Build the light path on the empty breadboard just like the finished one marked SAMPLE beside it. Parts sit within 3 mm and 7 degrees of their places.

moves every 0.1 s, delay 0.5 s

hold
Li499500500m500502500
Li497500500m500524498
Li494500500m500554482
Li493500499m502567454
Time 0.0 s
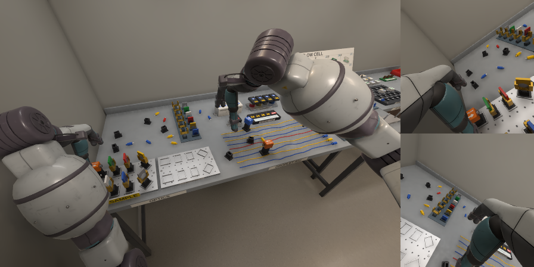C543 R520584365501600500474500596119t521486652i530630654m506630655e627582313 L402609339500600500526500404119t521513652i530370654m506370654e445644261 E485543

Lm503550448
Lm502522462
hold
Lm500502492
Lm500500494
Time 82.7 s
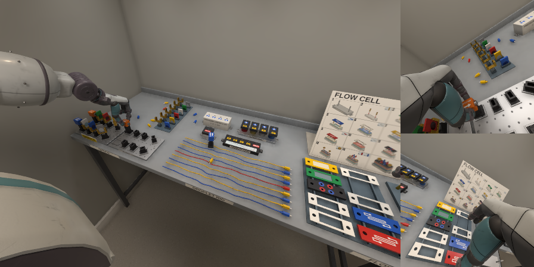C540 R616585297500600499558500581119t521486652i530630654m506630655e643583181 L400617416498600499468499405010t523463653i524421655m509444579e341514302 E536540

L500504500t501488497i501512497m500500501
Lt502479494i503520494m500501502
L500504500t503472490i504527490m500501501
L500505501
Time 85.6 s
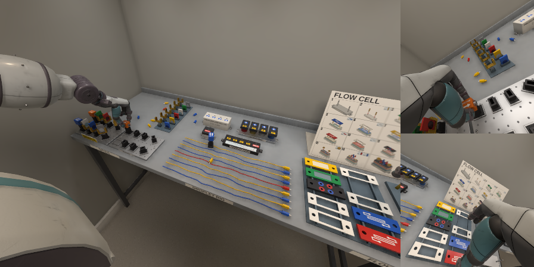C540 R616585297500600500558500581119t521486652i530630654m506630655e643583182 L400619417499600500468499405010t522463653i523422655m509444579e341515304 E536540

hold
Lm500500501
L500499500t500502500i500497500m500501506
L500496499t500503500i500496500m500502509
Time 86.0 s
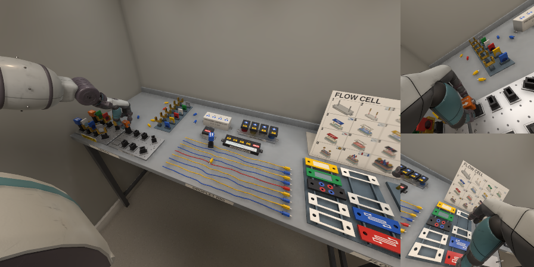C540 R616585297500600499558500581119t521486652i530630654m506630655e643583181 L400621416498600499468499405013t522466653i523420655m509444579e342516303 E536540

L500490500m500501509
L500484500m500499505
L499477500m500499504
L499472500e497495491
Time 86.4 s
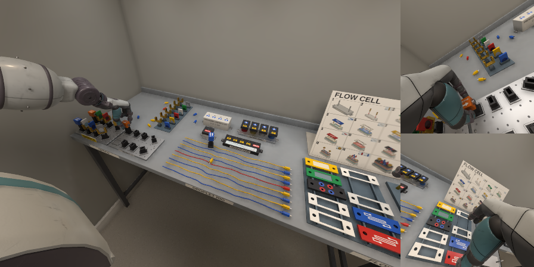C540 R616585297500600499558500581119t521486652i530630654m506630655e643583181 L400621416498600499468499405016t522467653i523418655m509444579e342516303 E536540

L500471500m500500502
L501472500m500500502
L500477500
L500484500
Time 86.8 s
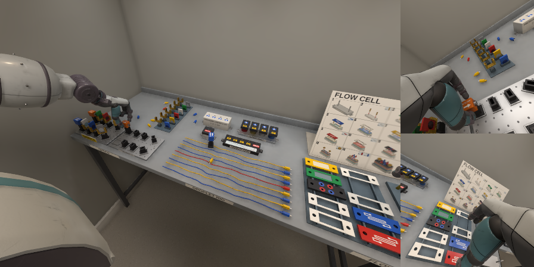C540 R616585297500600499558500581119t521486652i530630654m506630655e643583181 L400617416498600499468499405019t522470653i523414655m509445588e341514302 E536540

L501491500m500501501
L500497500
hold
hold
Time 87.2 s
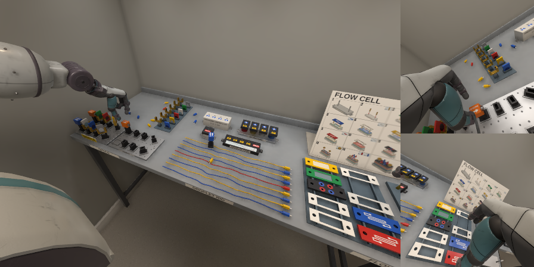C540 R616585297500600499558500581119t521486652i530630654m506630655e643583181 L400605416498600499468499405020t522470653i523414655m509445591e340511298 E536540

hold
B500499496
B501497483
B503493465
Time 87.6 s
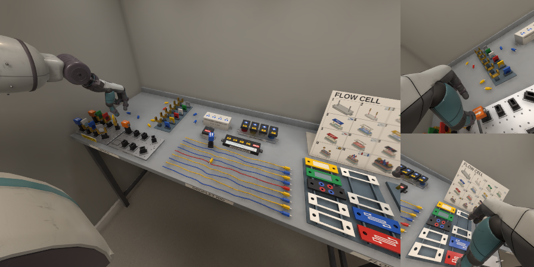C540 R616585297500600499558500581119t521486652i530630654m506630655e643583181 L400601416498600499468499405020t522470653i523414655m509446593e340510297 E536540

B505490449
B505487439
L503499500 B505486435
B505487436
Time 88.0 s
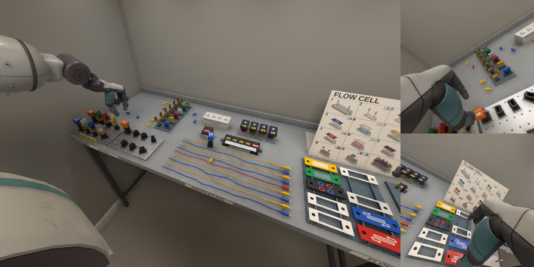C540 R616585297500600499558500581119t521486652i530630654m506630655e643583182 L400601416499600499468499405019t522470653i523414655m509446593e340510296 E536540

B505489444
B503492457
B502495474
hold
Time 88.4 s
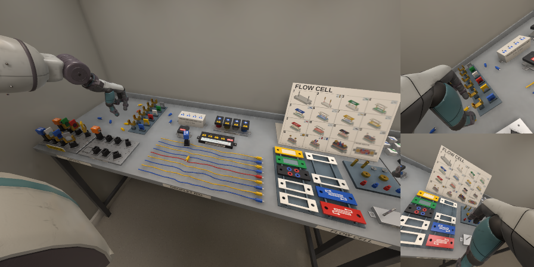C540 R616585297500600499558500581119t521486652i530630654m506630655e643582185 L400601416499600499468499405019t522470653i523414655m509446593e337510293 E536540

hold
hold
hold
hold
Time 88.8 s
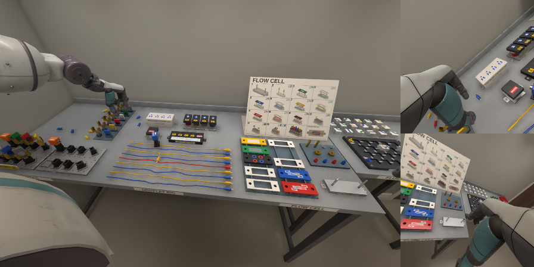C540 R616585297500600500558500581119t521486652i530630654m506630655e642583183 L400601416498600499468498405019t522470653i523414655m509446593e338510296 E536540

hold
hold
hold
hold
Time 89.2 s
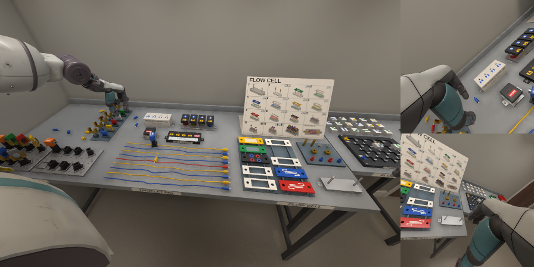C540 R616585297500600500558500581119t521486652i530630654m506630655e644583181 L400601416498600499468499405019t522470653i523414655m509446593e341510297 E536540

hold
Le503492501
Le506485503
Le507482503
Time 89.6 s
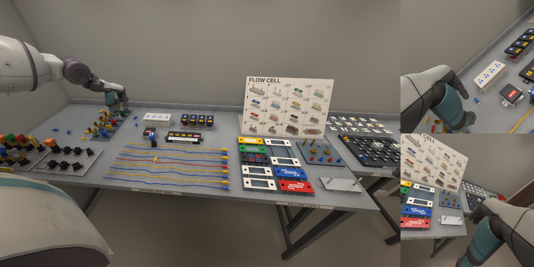C540 R616585297500600499558500581119t521486652i530630654m506630655e643583181 L400601416498600499468499405019t522470653i523414655m509446593e340510297 E536540

Le507483503
Le508484504
L499500500e509483504
Le509483504
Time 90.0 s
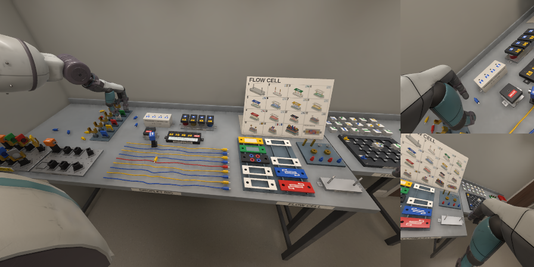C540 R616585297500600499558500581119t521486652i530630654m506630655e643583181 L400601416498600499468499405019t522470653i523414655m509446593e341509297 E536540

Le509483504
Le510483504
Le511483504
Le511484505
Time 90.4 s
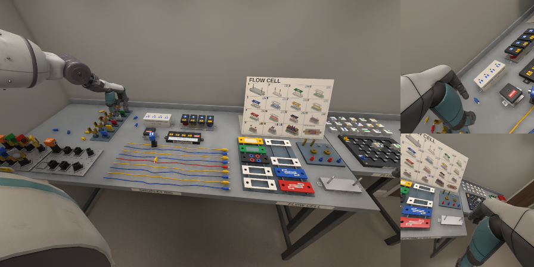C540 R616585297500600499558500581119t521486652i530630654m506630655e643583181 L400601416498600499468499405019t522470653i523414655m509446593e344502299 E536540

Le511484505
Le511484505
Le512485505
L500499500500498500500t499501500i499499500
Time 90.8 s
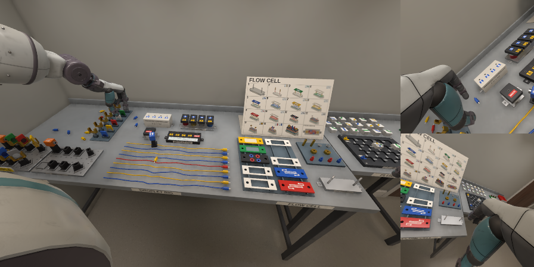C540 R616585297500600499558500581119t521486652i530630654m506630655e643583181 L400601416498600499468499405019t522470653i523414655m509446593e348494301 E536540

L502499498500495500500
L504498497500492500500t500501500e521475506
L507498496500488500500e526472508
L509498495500486500500e520479506
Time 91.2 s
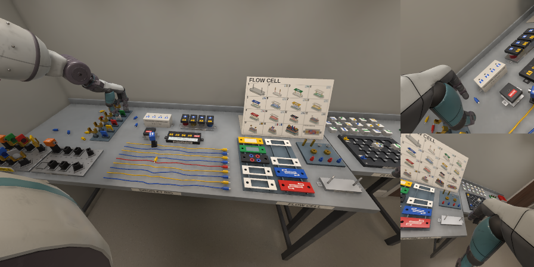C540 R616585297500600499558500581119t521486652i530630654m506630655e643583181 L400601416498600499468499405019t522470653i523414655m509446593e353488303 E536540

L510499494500484500500e503496500
L512500493500479500500e485515495
L514500492500473500500e483521498
L517498491501470500500e491517505
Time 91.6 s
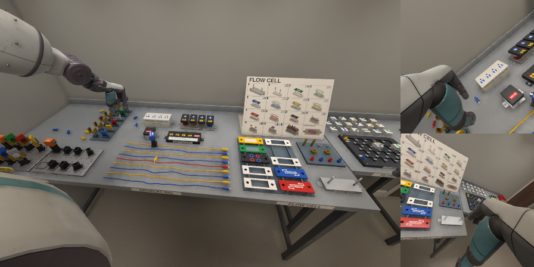C540 R616585297500600499558500581119t521486652i530630654m506630655e643583181 L401600415498600499476499403021t521471653i522413655m509446593e360479305 E536540

L519499490501469500500e499513512
L519500490500469500500e504512518
L519501490499470501500
L518501490499470501500
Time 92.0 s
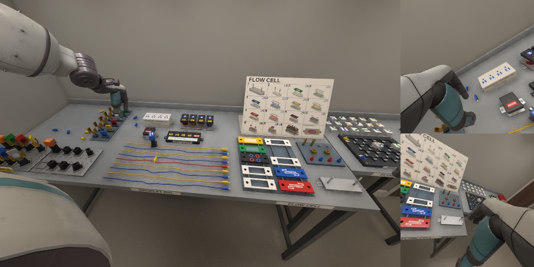C540 R616585297500600499558501581119t521486652i530630654m506630655e643582181 L406600412499600498503498400021t522471653i522413655m509446593e361477306 E536540

L517502489499469500500e512516527
L517501489499469500500e515514528
L518502489499469501500e518513530
L519503489499469501500e522511530
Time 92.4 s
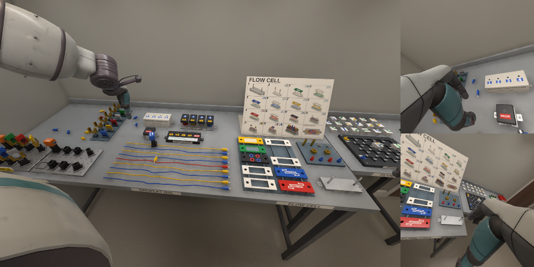C540 R616585297500600499558500581119t521486652i530630654m506630655e643583181 L413599409500600500546500411021t522471653i522413655m509446593e360483310 E536540

L519504489499469500500e526507529
L518505489499469500500e529502527
L518505489498469500500e534494525
L518509488498469500500e538492524
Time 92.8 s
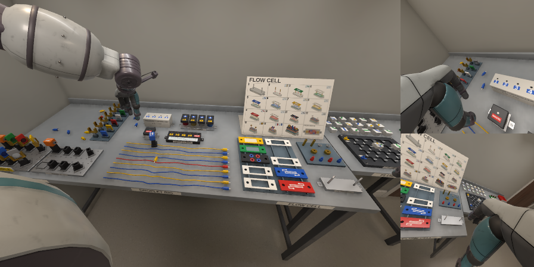C540 R616585297500600499558500581119t521486652i530630654m506630655e643583181 L421599404501600501580500440021t522471653i522413655m509446593e365489320 E536540

L519511489498470500500e534496522
L518518490498471500500e529505522
L515525491499473499500e526510521
L510525494499482499500e518511516
